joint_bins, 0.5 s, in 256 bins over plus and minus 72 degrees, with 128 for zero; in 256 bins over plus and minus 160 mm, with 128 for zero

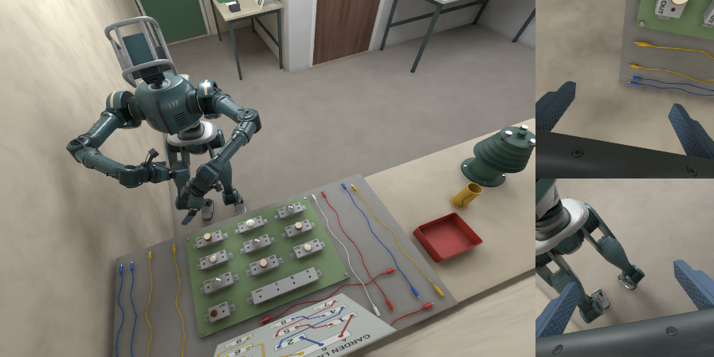R joints 99 10 -93 68 148 -93 90, 392 57 254, -66 37 -65, 49 87 0, 110. L joints 101 37 -97 71 130 -66 -54, 588 121 236, 11 -64 -76, 99 17 0, 110. Torso joints 371. Base. Camera 1061 470 1005, -60 -2 -80, 8 99 -9

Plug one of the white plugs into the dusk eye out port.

128 128 128 129 128 128 128 255 128 128 128 129 128 128 128 255 128 188 173 145
